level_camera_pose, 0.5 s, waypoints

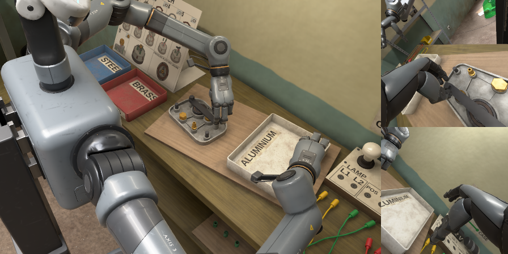R 308 774 633, 31 85 42, 37 -52 77, 96, tips 17 -13 122, 29 106 123, 6 107 125, -18 107 121. L 103 896 920, 0 100 0, -21 0 98, 24, tips 17 -27 123, 25 -67 124, 6 -67 124, -13 -40 66. Camera 969, 1 72 70, 100 -2 0
R577693408531585542537448577096t500500500i500500500m500500500r500500500 L526724480500600500479500598024t500500500i500500500m500500500r500500500

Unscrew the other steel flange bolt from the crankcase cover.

L526724481499600501575500566024i500498500
